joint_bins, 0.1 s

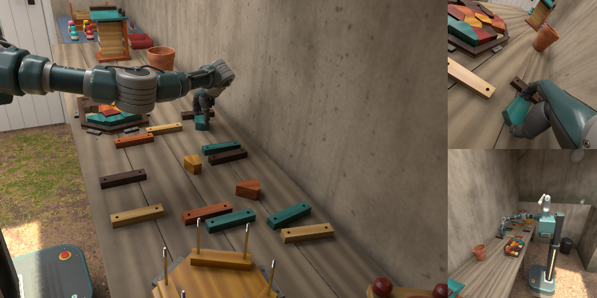R joints 81 29 -89 54 120 -67 -69, 655 -90 37, 0 0 -100, 8 100 0, 61, tips 15 7 124, 23 83 125, 6 84 125, -10 40 58, -21 40 53. Torso joints 670. Base. Camera 143 -1131 625, 43 73 -52, 88 -48 5

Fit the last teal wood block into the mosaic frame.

132 129 124 130 132 128 129 124 128 128 128 128 128 128 128 128 128 128 129 127 128 128 128 129 128 128 128
